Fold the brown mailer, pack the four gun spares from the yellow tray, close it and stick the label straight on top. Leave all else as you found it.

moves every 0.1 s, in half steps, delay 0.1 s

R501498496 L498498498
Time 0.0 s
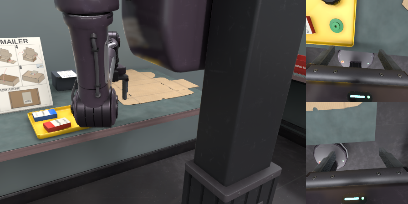C522 R568568536500600500584500554110e614465488 L465591477500600500584500554110e472559390

R501494496 L498494498
R498484498e495486503 L500486498e499486504
R498478498e495476505 L500480498e500478502
R501482496e495480505 L498484498e500482502
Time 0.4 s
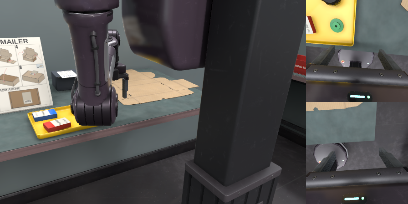C522 R568566537500600500584500554110e614464488 L465589477500600500584500554110e472558390

R501494494
hold
hold
hold
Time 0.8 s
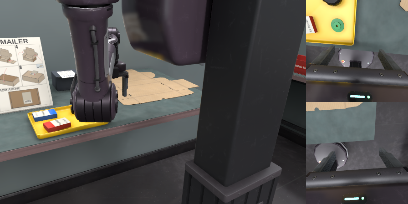C522 R568565536500600500584500554110e614462488 L465588477500600500584500554110e472555390

L501498496
hold
hold
hold
B501498500
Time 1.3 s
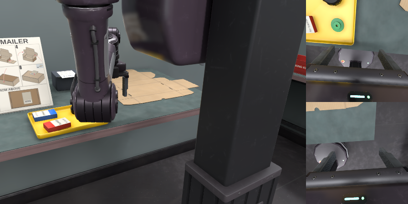C522 R568565536500600500584500554110e614462488 L465588477500600500584500554110e472556390

B503491499
B507482498
B511473498
B514465497
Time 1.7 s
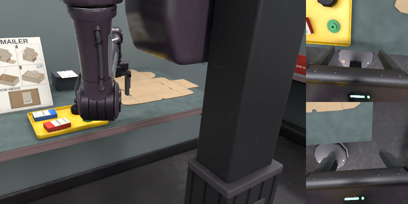C522 R571564540500600500584500554110e617462491 L468588481500600500584500554110e474555393

B517458496
B519453496
B520449496
B521447496
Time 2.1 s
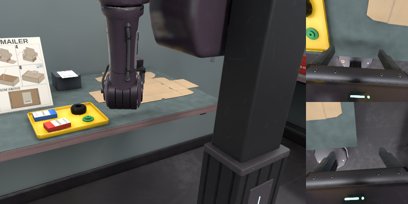C522 R586565557500600500585500553110e629462506 L482588500500600500585500553110e485555410

B521446495
B520447495
B519451496
B518456497
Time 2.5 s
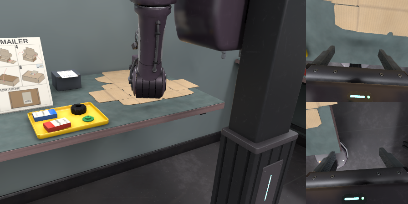C522 R603565577500600500585500552110e646462525 L498588521500600500585500552110e501556430

B515461497
B512468497
B509477498
B506486499
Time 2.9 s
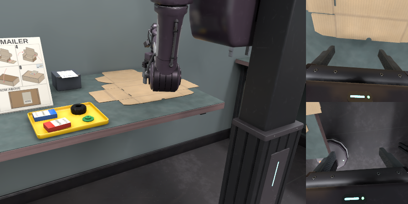C522 R615565590500600500586500551110e658462539 L509588535500600500586500551110e512556446

hold
hold
hold
hold
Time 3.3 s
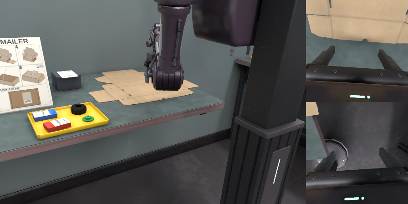C522 R616565592500600500586500551110e660461542 L510588537500600500586500551110e514556449

hold
hold
hold
hold
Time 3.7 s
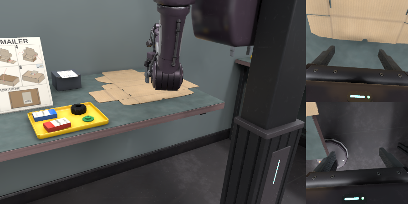C522 R616565592500600500586500551110e660462542 L511588537500600500586500551110e514556449

hold
hold
E503501
E520505
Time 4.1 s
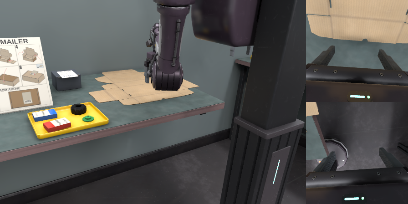C522 R616565592500600500586500551110e660462542 L511588537500600500586500551110e514556449

E547511
E570516
E574517
E556513
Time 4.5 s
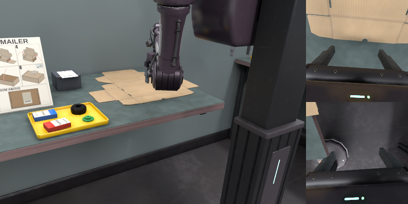C522 R616565592500600500586500551110e660462542 L511588537500600500586500551110e514556449

hold
hold
hold
hold
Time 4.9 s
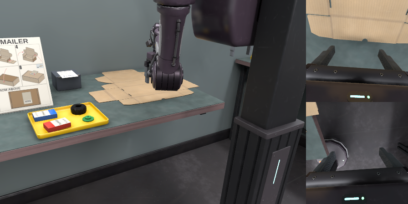C522 R616565592500600500586500551110e660462542 L511588537500600500586500551110e514556449

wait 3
R501498498
R503496502502502501500
R509496508503504502500
R515496514505506503500
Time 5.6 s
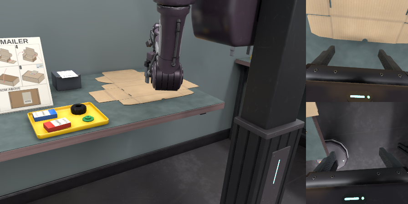C522 R617565593499600500586500550110e660462542 L511588537500600500586500551110e514556449

R519496518509508505500
R523496523511512504500e517512487
R529496526512514507500e518512485
R531498530512514507500
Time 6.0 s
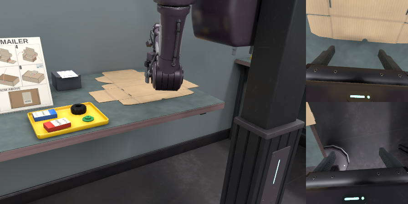C522 R622565599495600508591501543110e666466538 L511588537500600500586500551110e514555449

R530504532514514508500
R528510531513516510500
R527514530513518513500e520542482
R520518528513518513500e516546484
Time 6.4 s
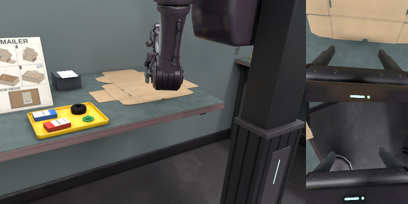C522 R628566606490598517594504533110e670472534 L511588537500600500586500551110e514555449

R509524528512516512500e516556489
R496530526512514512500e508566491
R485536526512512512500e501574494 Le500498504
R466536529511510513500e492574502
